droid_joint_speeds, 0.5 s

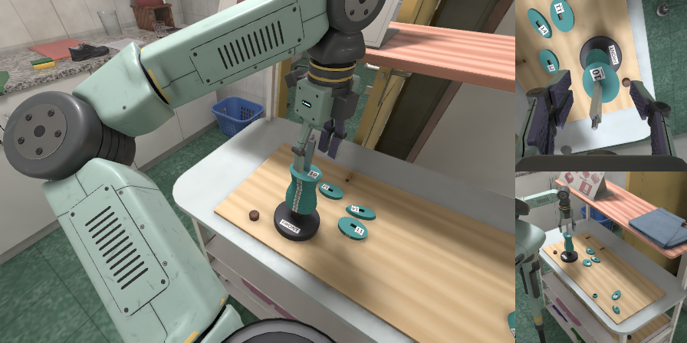R joints -62 112 59 112 56 107 -111, 592 -11 255, 1 -2 -100, -76 65 -2, 70. Torso joints 583. Base. Head 13 44. Camera 236 18 537, 71 16 -69, 22 -97 0

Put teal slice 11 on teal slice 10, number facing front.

[0.08, -0.04, -0.08, -0.02, -0.12, 0.05, 0.60, 0.26, 0.004, 0.000, 0.000, 0.000, 0.00, 0.00]
